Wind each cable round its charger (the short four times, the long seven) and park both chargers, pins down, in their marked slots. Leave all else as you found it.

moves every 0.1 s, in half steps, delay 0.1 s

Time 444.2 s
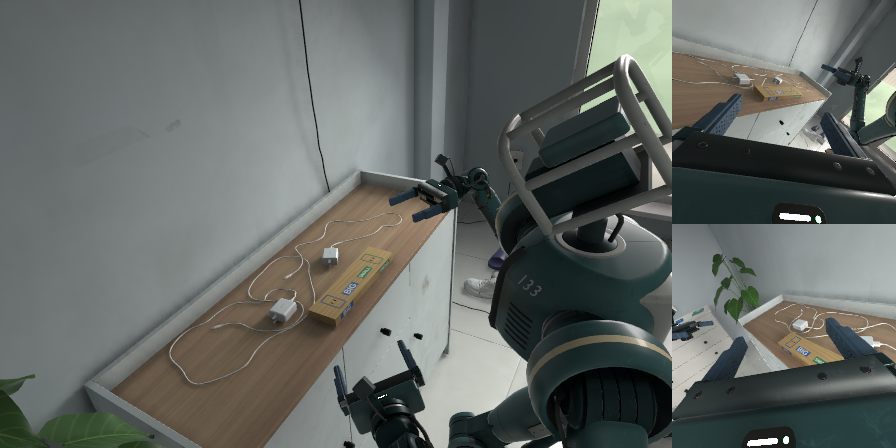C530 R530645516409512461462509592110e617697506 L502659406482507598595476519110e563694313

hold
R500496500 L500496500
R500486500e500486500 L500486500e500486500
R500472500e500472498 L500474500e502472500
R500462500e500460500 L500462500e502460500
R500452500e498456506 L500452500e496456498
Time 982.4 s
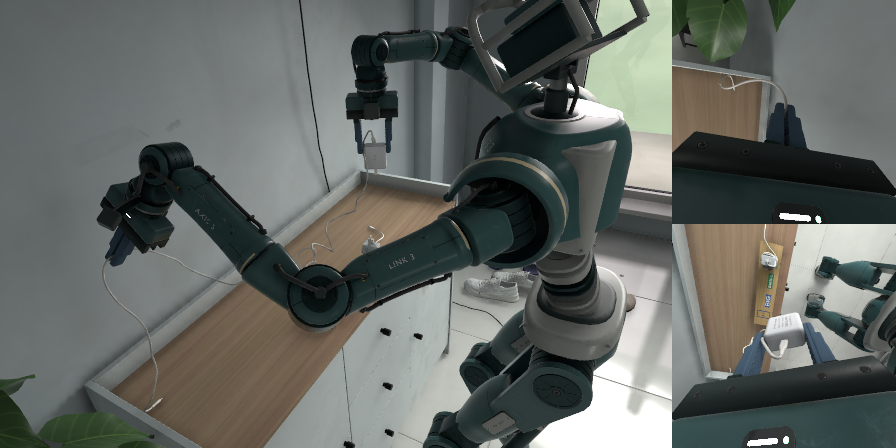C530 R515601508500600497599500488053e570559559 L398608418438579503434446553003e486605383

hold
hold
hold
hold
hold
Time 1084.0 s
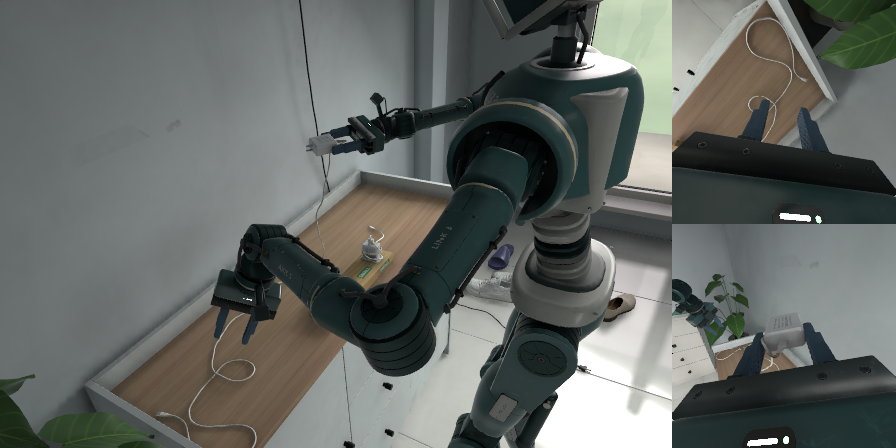C530 R487602529410500457458476588053e606601581 L441652414458591498410458495040e509595355

L476470543491534519500
L464454566490552529500
L457444583488564535500
L461442590486568537500
L469444594486568539510
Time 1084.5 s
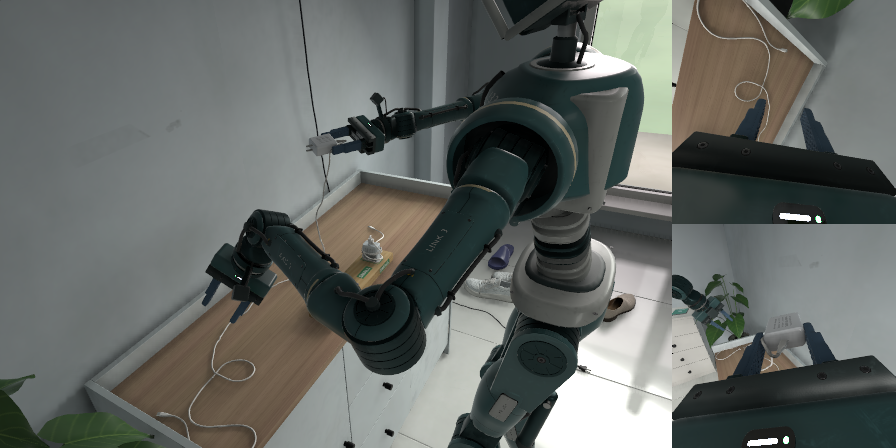C530 R487602529410500457458476588053e606601581 L433643427443581510423443530050e507598359

L493452597486566541500
L522462599486566543500
L544470598488562543500
L558476599488558543500
L564480597489552545500
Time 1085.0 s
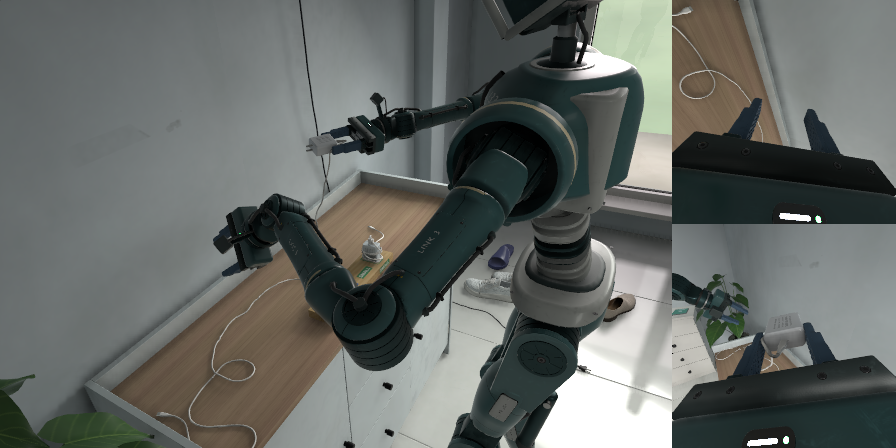C530 R487602529410500457458476588053e606601581 L434631454432560541481431570060e504602363

L565480594491548549500
L569480590491546551500
L573482586489544551500
L581486578489538551500
L590490569491534549500
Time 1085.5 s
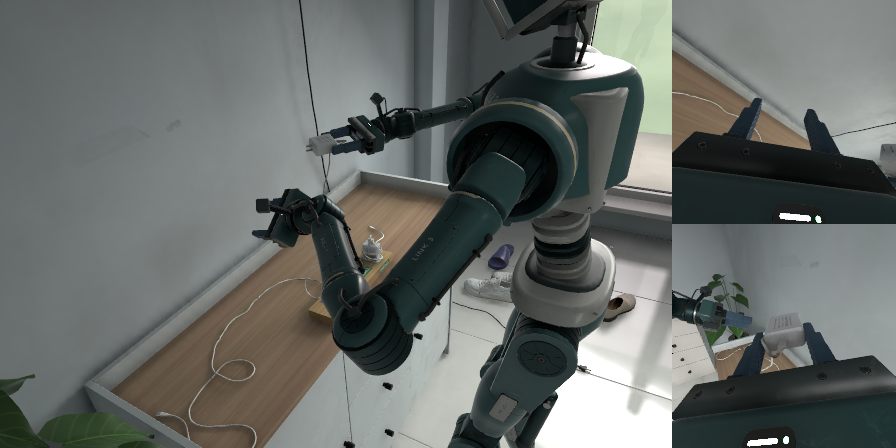C530 R487602529410500457458476588053e606601581 L452626479435536567545446571060e504610369

L596492565491532549500
L596494561493528548500
L595494559493524548500
L593494559493522550500e522552539
L585494553495520546500
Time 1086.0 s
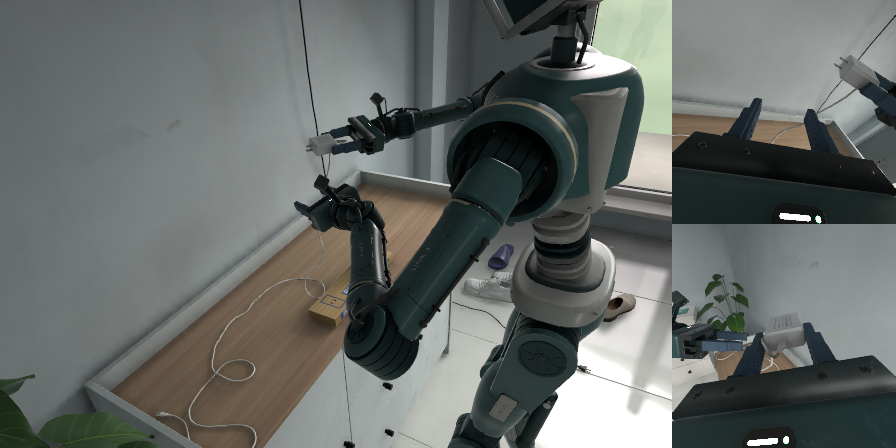C530 R487602529410500457458476588053e606601581 L481623499447513584583486554060e508624379

L575496546496518540500
L556496535498514530500
L539498524499510520500
L521500513501504512500
hold
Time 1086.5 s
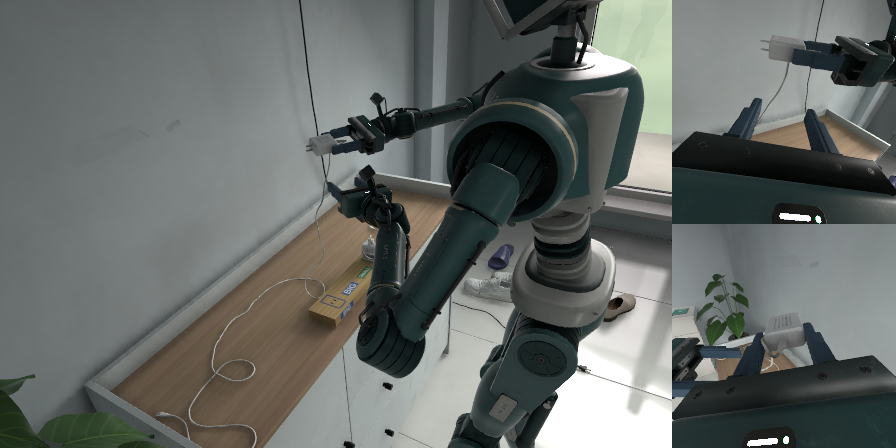C530 R487602529410500457458476588053e606601581 L496622509456501590589513543060e511630385

L500500500
hold
hold
hold
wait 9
L479500517491500515486
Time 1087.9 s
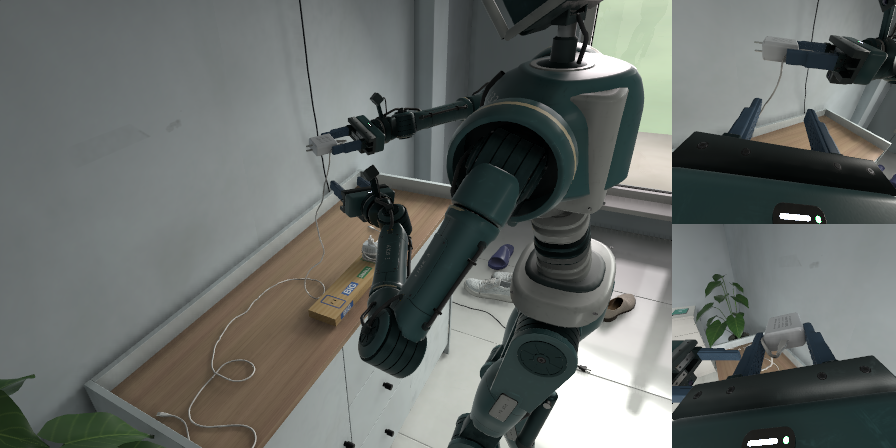C530 R487602529410500457458476588053e606601581 L497623510457500590589514543060e512631386

L458500538484500533500
L443498559480500543500
L438500574478500543500
L446500575486500529500
L460500570495500512500
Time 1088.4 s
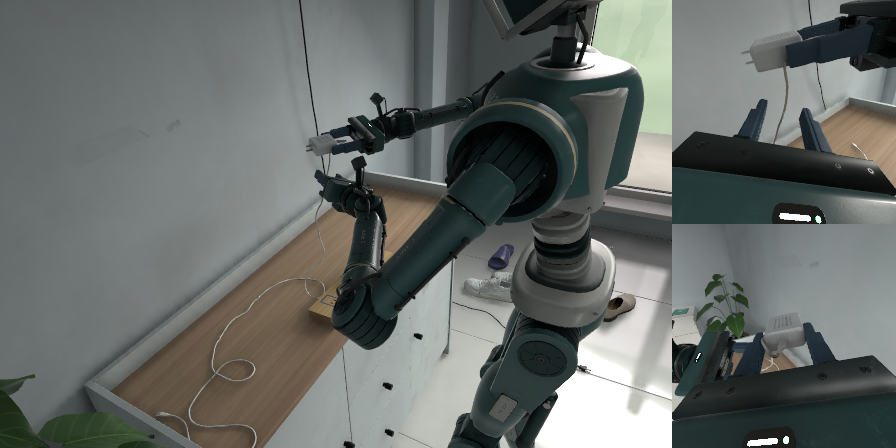C530 R487602529410500457458476588053e606601581 L484623523457500590579547538046e502626397

L473500554498500502500
L482500537498500500462
L493500518
L500500508
L504500502
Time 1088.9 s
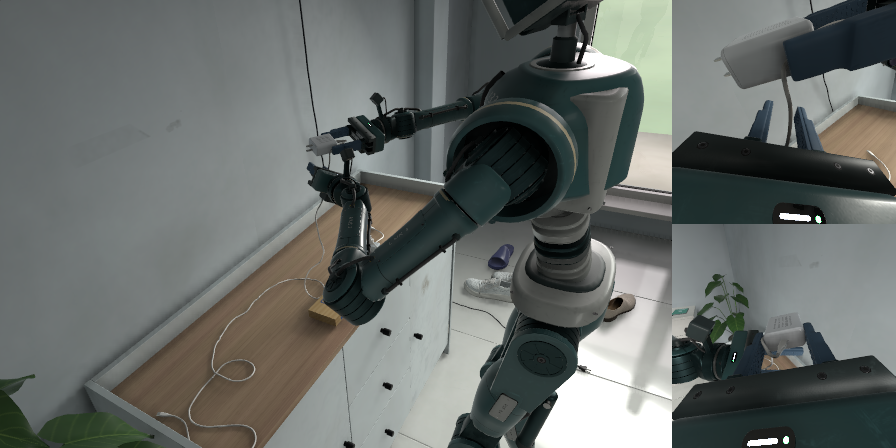C530 R487602529410500457458476588053e606601581 L479623534457500590578551537022e498625410

R500500500496500498500 L504500502
R500500500475498487500
R500500500446496475500
R500500500420498462500
R500500500405500451500 L502500500
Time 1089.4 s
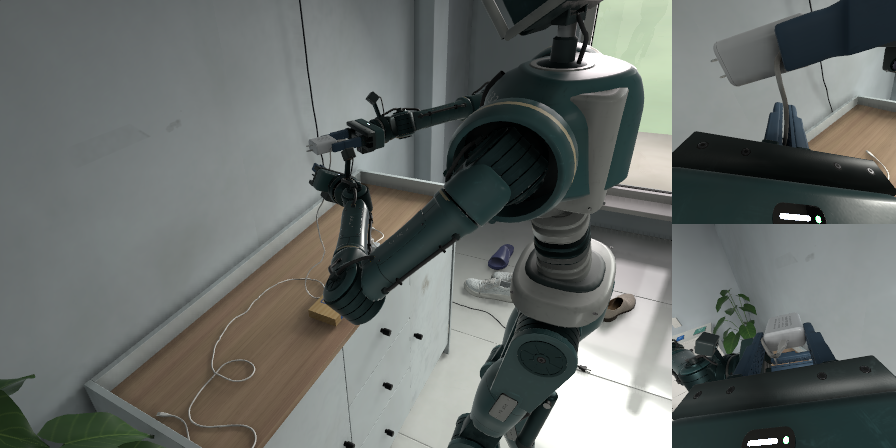C530 R487602529411499455455507589053e606600581 L479623535457500590578551537006e499625410

R500498500397500448500
R500498500397500448500
R500498498395500448500
R500498500397500448500
R502498500395500448500 L500500500502500498500
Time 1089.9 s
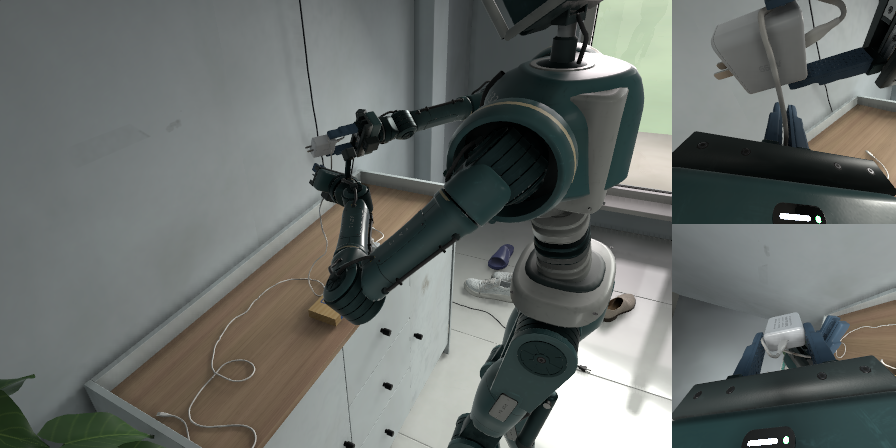C530 R487602529410499456482591536053e606600581 L480623535457501590578550537006e499625410

R500498500395500446500 L500500500504500496500
R500500500395500446500 L500500500504500494500
R500500500395500448500 L500500500504500494500
R500500500397500448500e496480506 L500500500502500494500
R500500500395500448500 L500500500502500494500
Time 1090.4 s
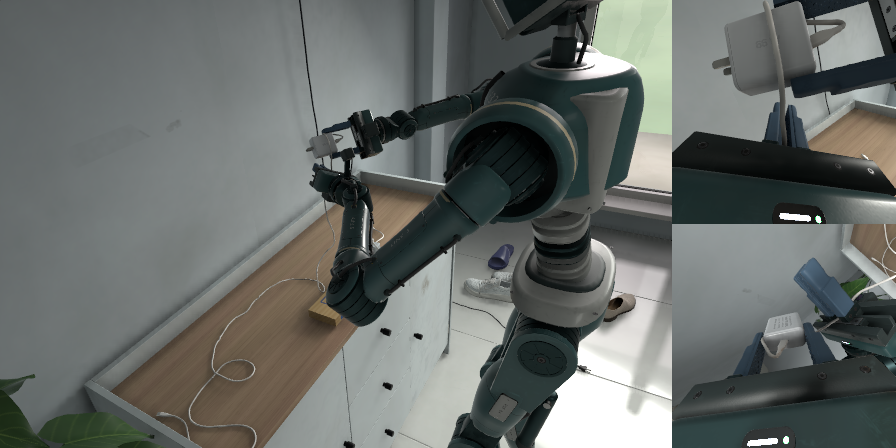C530 R487602529410500455532569435053e605597582 L480623535457500590580545538006e499626410

R500500500397500448500 L500500500502500494500
R502500498401500450500 L500500500502500496500
R500498500420502460500e498490502 L500500500
R500500500440504469500
R500500500452506475500
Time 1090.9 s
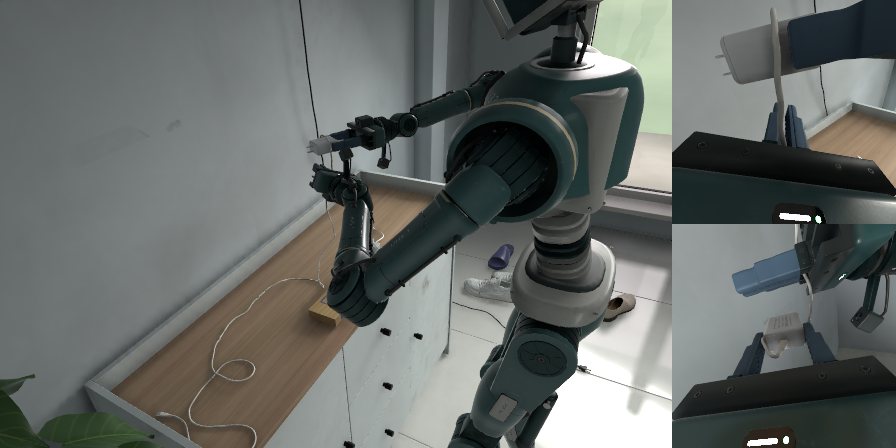C530 R487602529410500457543490410053e604594583 L480623535457500590582542539006e500626410

R500500500454508475500e488454509
R500498502442508471500
R500500500418506463500
R500502500397504456500
R500500500393502454500
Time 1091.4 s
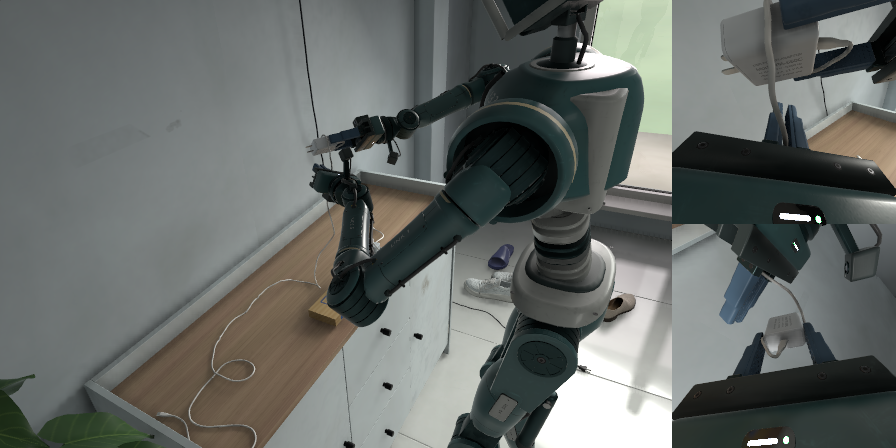C530 R487602529408502461526429435053e603589584 L480623535457500590582543539006e500626410

R500498500393498454500 L498500498
R500498498393494456500 L496500498
R500498498393492454500 L496500498
R500498498393494452500 L494500496
R500498500395498450500
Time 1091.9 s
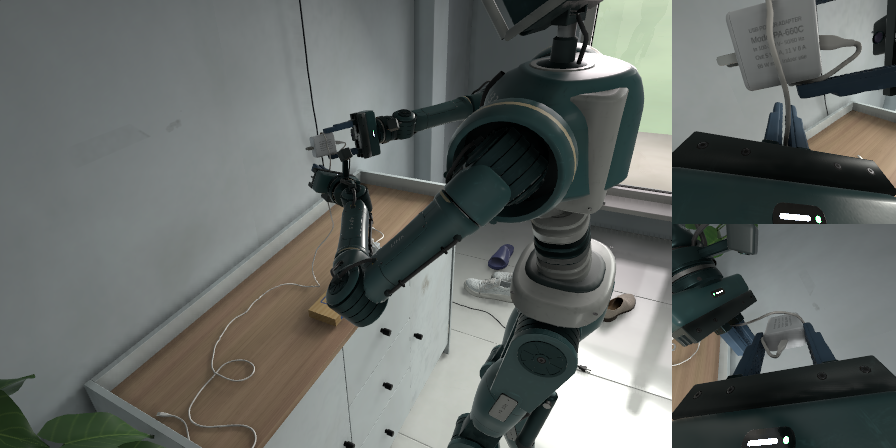C530 R487602529410500456481410538053e606601581 L479623534457500590582543539006e500626409

R500500500397500448500 L496500498
R500500500409502455500
R500500500432504466500
R502500500459502478500 L500498500500500500524
hold
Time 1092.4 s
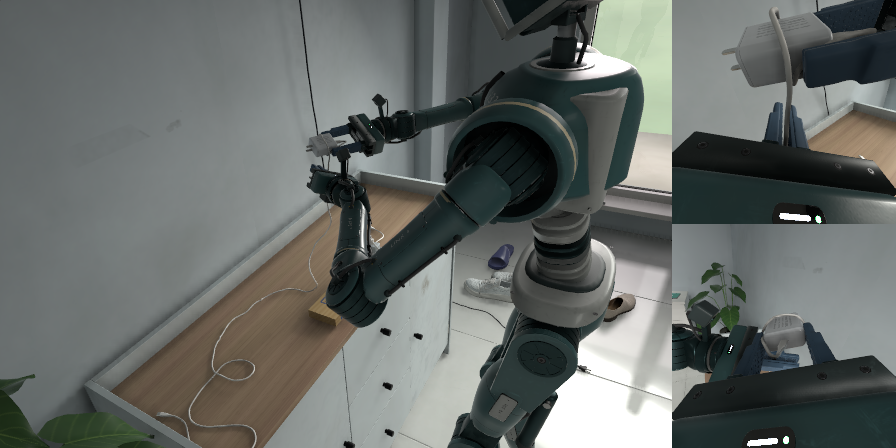C530 R487602529410500457459466585053e606601581 L478623534457500590582543539007e499626409

R500500500496500498500
hold
hold
hold
L507500486504500494514
L516498463509500483500
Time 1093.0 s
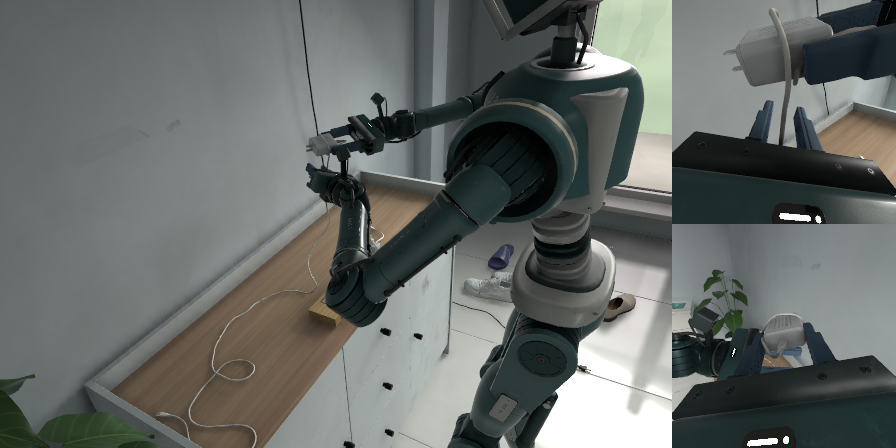C530 R487602529410500457458471586053e606600581 L478622534457500590582542539030e500626408

L528496436514500471500
L539494412518502461500
L539490408527504448500
L530486422538506434500
L517482447548510423500
